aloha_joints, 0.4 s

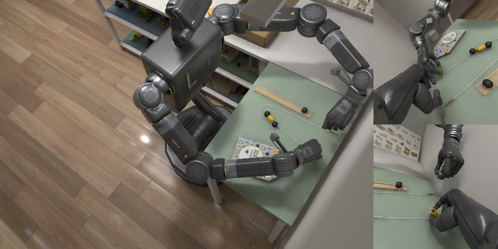R joints 59 11 -48 70 81 -56 -26, 568 80 38, -8 41 -91, 47 82 33, 8, tips 15 29 124, 15 62 125, 6 43 67, -10 41 60, -21 40 54. L joints 97 35 -94 60 128 -75 -74, 583 182 105, 0 0 -100, 6 100 0, 6, tips 18 -32 107, 18 -62 108, 6 -43 74, -10 -40 66, -21 -39 59. Torso joints 232. Base. Camera 674 -471 1283, -40 23 -89, 73 66 -16
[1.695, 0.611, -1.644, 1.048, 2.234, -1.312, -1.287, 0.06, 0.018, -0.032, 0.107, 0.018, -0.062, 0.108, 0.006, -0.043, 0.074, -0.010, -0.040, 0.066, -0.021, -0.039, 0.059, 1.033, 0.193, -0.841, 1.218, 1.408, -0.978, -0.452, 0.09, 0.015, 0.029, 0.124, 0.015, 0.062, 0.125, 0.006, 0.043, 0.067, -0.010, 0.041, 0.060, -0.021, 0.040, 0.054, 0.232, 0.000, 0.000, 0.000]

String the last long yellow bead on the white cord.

[1.696, 0.612, -1.645, 1.052, 2.231, -1.309, -1.285, 0.06, 0.018, -0.031, 0.106, 0.018, -0.062, 0.108, 0.006, -0.043, 0.074, -0.010, -0.040, 0.065, -0.021, -0.039, 0.059, 1.035, 0.256, -0.960, 1.465, 1.179, -0.954, -0.506, 0.00, 0.015, 0.033, 0.123, 0.016, 0.059, 0.124, 0.006, 0.044, 0.067, -0.010, 0.041, 0.059, -0.021, 0.040, 0.054, 0.231, 0.000, 0.000, 0.000]
